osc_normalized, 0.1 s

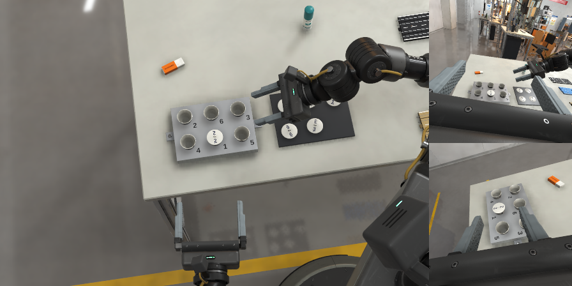R 490 -285 166, 70 49 -51, 58 -82 2, 60. L 441 15 335, 52 -85 -7, -86 -52 -4, 110. Camera 208 252 1642, 21 -26 -94, -87 -50 -6

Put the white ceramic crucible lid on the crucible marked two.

[0.046, 0.053, -0.066, -0.020, 0.053, 0.027, -0.10, 0.000, 0.000, 0.000, 0.000, 0.000, 0.000, -1.00]
